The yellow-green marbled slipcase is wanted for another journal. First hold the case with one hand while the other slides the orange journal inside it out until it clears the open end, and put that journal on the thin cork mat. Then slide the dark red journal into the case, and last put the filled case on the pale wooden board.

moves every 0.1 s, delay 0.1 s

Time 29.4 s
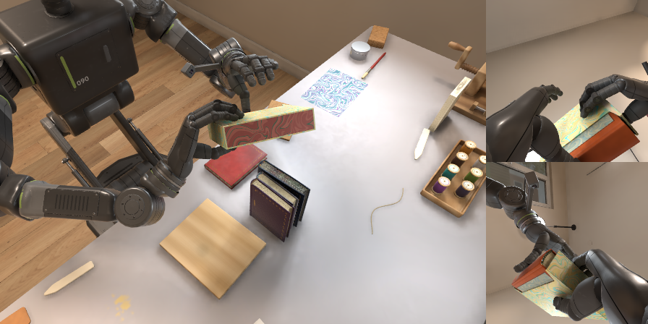C553 R498614352597503525485426565033t517521624i521569626m504569625r488568622l473567609e380632335 L505612363528526408493596525096t515529612i521379615m504379616r487379612l471382591e489681467

L498500504496500499500t499501499
Lt499502499
L499499501499500500500t499502498
Lt499502498
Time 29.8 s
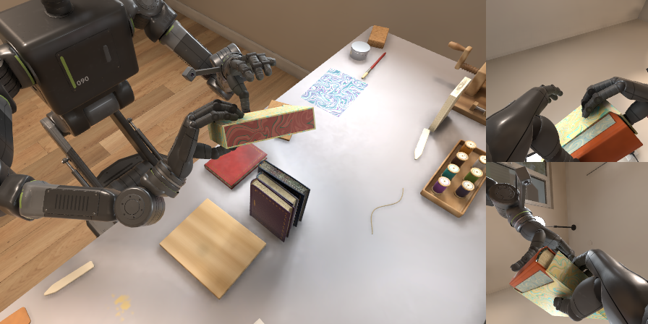C553 R498614352597503525485426565033t517521624i522569626m504569625r488568622l473567609e380632335 L504612364528522406494598521096t514531611i521379615m504379616r487379612l471382591e487683467

Lt500502499
Lt500502499
Rt499541484i499477492r500495499l502498499
R498498501501500500500 Lt500501500i500504502m500503502r500502502l500502502
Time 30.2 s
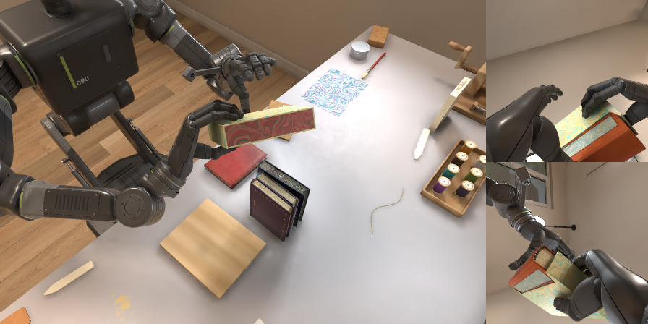C553 R498614352597503525485426565033t516521624i522569626m504569625r488568622l473567609e380633335 L504612364528521406494598521096t514535608i521379615m504379616r487379612l471382591e487683467

R498498501503500500500 L497500505501500500500t501491507i500509506m500509506r500507505l500507506
R498498501506500501500i498478492l501499500 L496501509503500501500t501494506i500512508m500512508r500511508l500511509
R499497502511500503500 L496498511505501502500t501500500i500511507m500512507r500512507l501511508
R499497502516500505500 L496493511507501502500i500513505m500513504r500512505l501510507
